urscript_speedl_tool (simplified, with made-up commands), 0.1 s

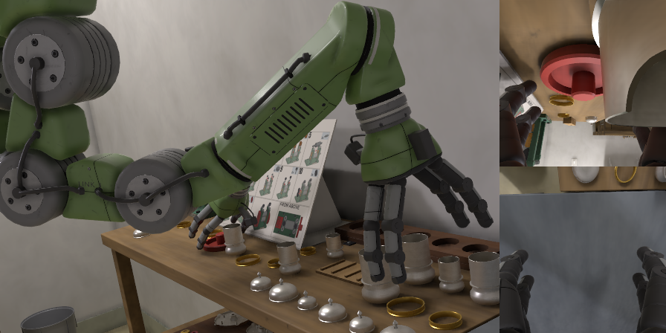R 173 246 728, 20 98 -5, 85 -14 51, 126, tips 18 -74 147, 18 74 147, -18 74 147, -18 -74 147. L -148 395 1520, -42 74 53, -78 0 -62, 112, tips 18 64 147, 18 -64 147, -18 -63 147, -18 64 146. Base. Camera 430, -3 16 99, 98 17 0

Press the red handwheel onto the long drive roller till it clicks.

right: speedl(in_tool([0.000, 0.000, 0.000, 0.00, 0.00, 0.00]), a=5)
right: rq_move(0)
right: set_thumb([0.000, 0.000, 0.000])
right: set_index([0.000, 0.000, 0.000])
right: set_middle([0.000, 0.000, 0.000])
right: set_ring([0.000, 0.000, 0.000])
left: speedl(in_tool([0.018, -0.001, 0.016, 0.00, 0.00, 0.00]), a=5)
left: rq_move(39)
left: set_thumb([0.000, -0.020, 0.000])
left: set_index([0.000, 0.020, 0.000])
left: set_middle([0.000, 0.021, 0.000])
left: set_ring([0.000, -0.030, 0.000])
set_base([0.000, 0.000, 0.00])
